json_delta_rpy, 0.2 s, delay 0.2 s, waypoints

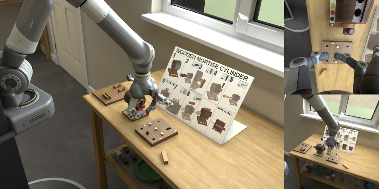R 399 -364 890, 5 -2 -100, 97 -22 5, 13, tips 0 -19 158, 30 124 157, 0 17 161, -30 122 159. Camera -364 -1014 1597, 64 56 -52, 66 -75 0

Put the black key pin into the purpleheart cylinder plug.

{"arm": {"position": {"x": -24.0, "y": -39.5, "z": -38.0}, "rotation": {"roll": -0.7, "pitch": -0.3, "yaw": -0.1}, "grip": 0.09, "thumb": {"thumb_x": 0.0, "thumb_y": -0.1, "thumb_z": 0.1}, "index": {"index_x": 0.0, "index_y": -0.2, "index_z": 0.8}, "middle": {"middle_x": 0.0, "middle_y": -0.7, "middle_z": -0.1}, "ring": {"ring_x": 0.0, "ring_y": 4.1, "ring_z": -4.1}}}
